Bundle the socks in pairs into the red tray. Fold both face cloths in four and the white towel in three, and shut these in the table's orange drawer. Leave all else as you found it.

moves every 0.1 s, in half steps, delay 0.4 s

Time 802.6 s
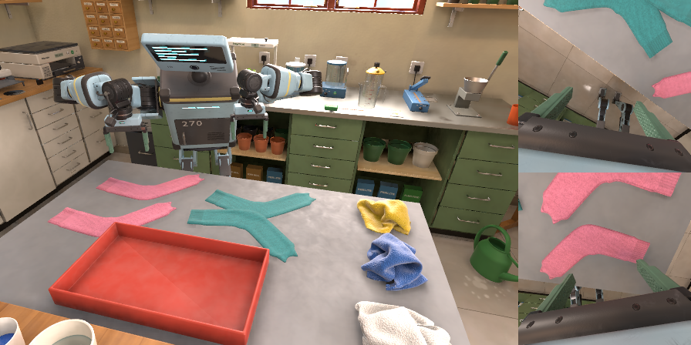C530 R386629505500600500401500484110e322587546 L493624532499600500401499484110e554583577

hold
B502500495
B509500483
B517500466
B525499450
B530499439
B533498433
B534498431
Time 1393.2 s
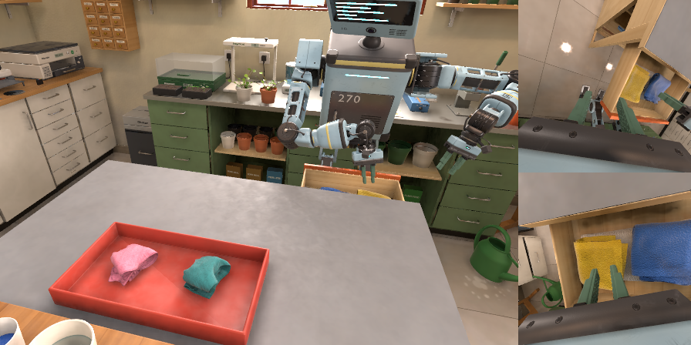C530 R614669524516596479402518506021e536635563 L683649517463593495407463505046e759578569

R486488513502478512500
R488488511504480509500
R490488510503482507500e492476481
R493494505503490506500e491478483
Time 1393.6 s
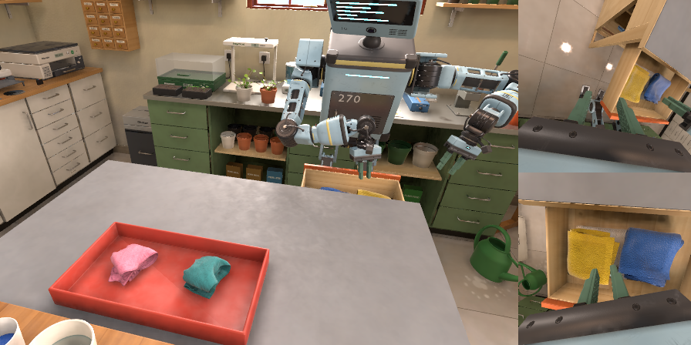C530 R610665527509598483401506484021e534629558 L683649517463593495407463505046e759578569

hold
R500500500500500500500
hold
R498500502500498500497
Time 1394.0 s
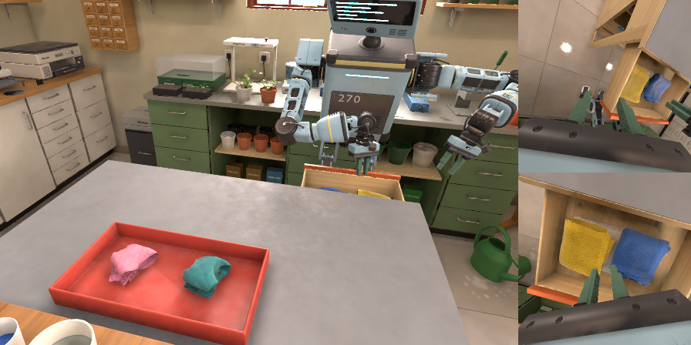C530 R608663530505599486404501471021e532626556 L683649517463593495407463505046e759578569

R492502512502490502500
R486504521503480504500
R483504526503474506500
R481504530505470507497
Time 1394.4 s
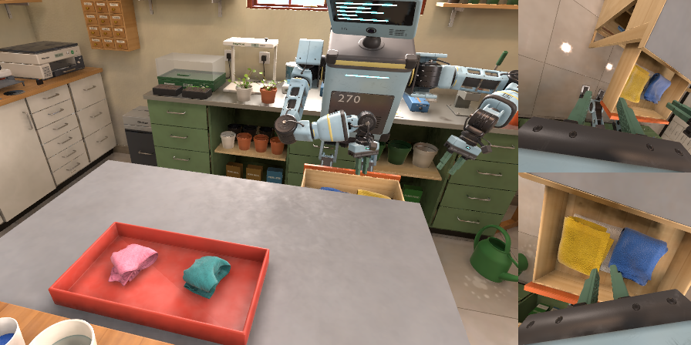C530 R607663530504599486405500470021e532625555 L683649517463593495407463505046e759578569

R480504532505468507500
R478504533505466505500
R476506535507466505500
R477506537507466505496
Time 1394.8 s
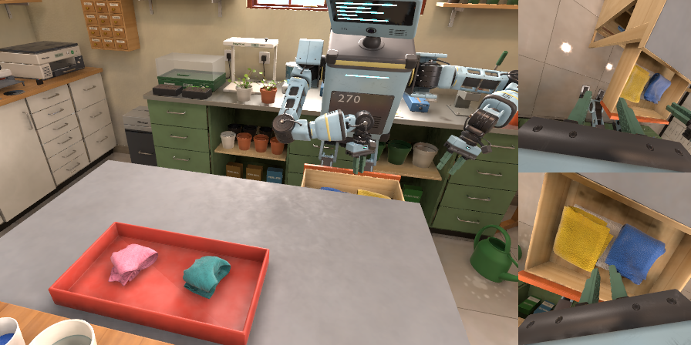C530 R605663534504599489409499458018e529624556 L683649517463593495407463505046e759578569

R479506539507466505500
R479506539507466503500
R477506539505468503500
R478508543504470501497
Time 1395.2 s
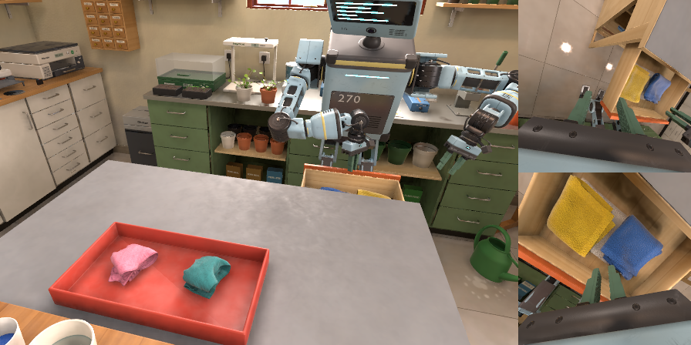C530 R600664541502600494422497437015e524623557 L683649517463593495407463505046e759578569

R480510547504470501500
R481512550504470501500
R478514557504470499500
R480518563504470499494
